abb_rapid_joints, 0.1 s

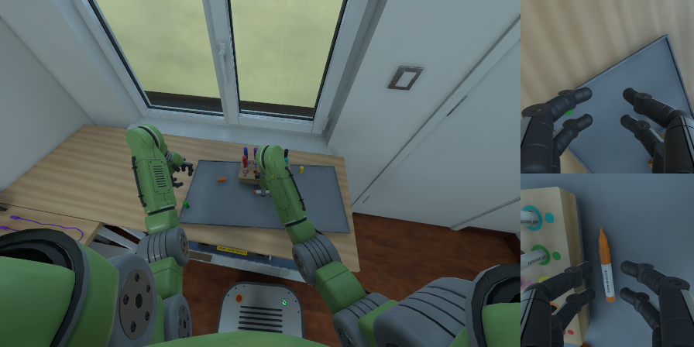R joints -26 1 50 62 129 128 -22, 534 3 72, 19 0 -98, -98 -1 -19, 31, tips 19 -23 146, 18 24 147, -18 23 147, -18 -23 147. L joints 23 -10 70 60 131 140 -105, 518 360 143, 21 0 -98, 85 -50 19, 35, tips 19 25 146, 18 -26 146, -18 -26 147, -18 25 147. Torso joints 638. Base. Camera 107 7 737, 60 4 -80, 7 -100 0
T_ROB_R: MoveAbsJ [-26.2,0.7,49.8,61.9,129.2,128.4,-22.1], vmax, fine, tool0;
T_ROB_R: g_MoveTo 30.6;
T_ROB_R: Set_thumb [18.5,-23.1,146.3];
T_ROB_R: Set_index [18.4,23.5,146.7];
T_ROB_R: Set_middle [-18.4,23.1,146.8];
T_ROB_R: Set_ring [-18.4,-23.1,146.8];
T_ROB_L: MoveAbsJ [22.9,-10.0,70.2,60.2,131.1,140.2,-104.8], vmax, fine, tool0;
T_ROB_L: g_MoveTo 35.1;
T_ROB_L: Set_thumb [18.8,25.4,146.5];
T_ROB_L: Set_index [18.4,-25.7,146.4];
T_ROB_L: Set_middle [-18.4,-25.7,146.6];
T_ROB_L: Set_ring [-18.4,25.1,146.8];
Set_torso [638.0];
Set_base [0.0,0.0,0.0];

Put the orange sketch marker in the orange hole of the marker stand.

T_ROB_R: MoveAbsJ [-25.7,2.4,45.1,61.6,132.8,123.0,-18.9], vmax, fine, tool0;
T_ROB_R: g_MoveTo 22.0;
T_ROB_R: Set_thumb [18.5,-19.3,146.3];
T_ROB_R: Set_index [18.4,18.8,146.7];
T_ROB_R: Set_middle [-18.4,18.4,146.8];
T_ROB_R: Set_ring [-18.4,-18.3,146.8];
T_ROB_L: Set_thumb [18.9,25.1,146.6];
T_ROB_L: Set_index [18.4,-25.9,146.4];
T_ROB_L: Set_middle [-18.4,-26.7,147.0];
T_ROB_L: Set_ring [-18.4,25.6,146.7];
Set_base [0.3,0.0,0.0];
